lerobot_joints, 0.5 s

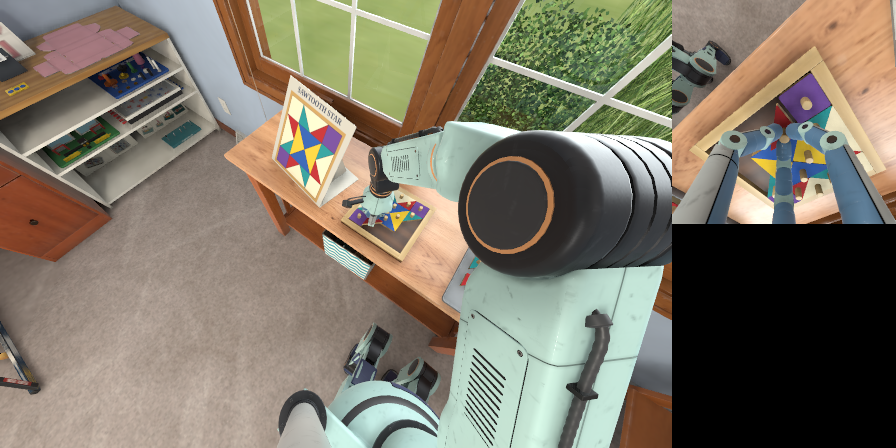R joints -42 36 95 -12 42 28, 370 357 58, 0 -1 -100, 93 37 0, 7, tips 0 -11 146, 10 6 146, -11 6 146. Torso joints 150. Base. Camera 33 248 689, 35 27 -90, 60 -80 0
{"j1.pos": -41.9, "j2.pos": 35.9, "j3.pos": 94.9, "j4.pos": -11.7, "j5.pos": 41.6, "j6.pos": 28.4, "grip.pos": 5, "thumb_x.pos": 0.0, "thumb_y.pos": -10.7, "thumb_z.pos": 146.4, "index_x.pos": 9.9, "index_y.pos": 5.7, "index_z.pos": 146.3, "middle_x.pos": -10.9, "middle_y.pos": 6.1, "middle_z.pos": 146.2, "t1.pos": 149.7, "forward.pos": 0.0, "left.pos": 0.0, "turn_left.pos": 0.0}

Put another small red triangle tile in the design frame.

{"j1.pos": -41.9, "j2.pos": 36.4, "j3.pos": 95.3, "j4.pos": -11.8, "j5.pos": 40.6, "j6.pos": 28.1, "grip.pos": 0, "thumb_x.pos": 0.0, "thumb_y.pos": -3.6, "thumb_z.pos": 142.8, "index_x.pos": 0.5, "index_y.pos": 0.0, "index_z.pos": 140.9, "middle_x.pos": -1.5, "middle_y.pos": 0.7, "middle_z.pos": 141.7, "t1.pos": 149.7, "forward.pos": 0.0, "left.pos": 0.0, "turn_left.pos": 0.0}
